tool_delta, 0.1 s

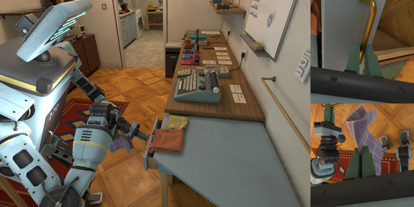R -203 577 619, 5 93 37, -12 37 -92, 3. L -88 798 828, 85 51 -17, -50 86 10, 10. Base. Camera 1459, -2 55 84, 100 4 0

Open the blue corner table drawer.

R500500500500500500497 L501500499500500500490 B500500500
